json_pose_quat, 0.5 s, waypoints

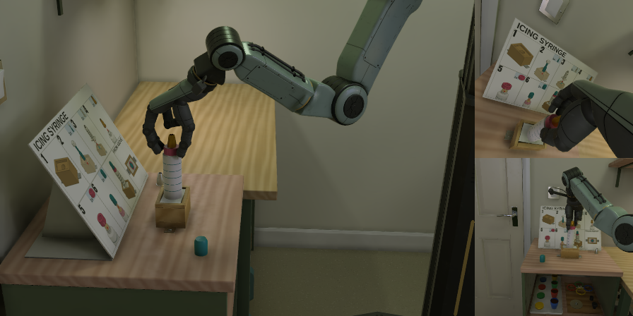R 561 339 179, 0 0 -100, 99 -15 0, 39, tips 26 28 148, 31 84 149, 7 89 150, -13 50 71. Camera 100 1519 703, 23 -89 -40, -97 -26 1
{"arm": {"position": [0.561, 0.339, 0.179], "rotation": [0.001, -0.757, -0.653, 0.002], "gripper": 0.039, "thumb": [0.026, 0.028, 0.148], "index": [0.031, 0.084, 0.149], "middle": [0.007, 0.089, 0.150], "ring": [-0.013, 0.050, 0.071]}}

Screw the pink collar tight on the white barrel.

{"arm": {"position": [0.561, 0.336, 0.179], "rotation": [-0.001, -0.581, -0.814, 0.000], "gripper": 0.046, "thumb": [0.020, 0.024, 0.149], "index": [0.031, 0.089, 0.150], "middle": [0.008, 0.089, 0.150], "ring": [-0.013, 0.048, 0.079]}}
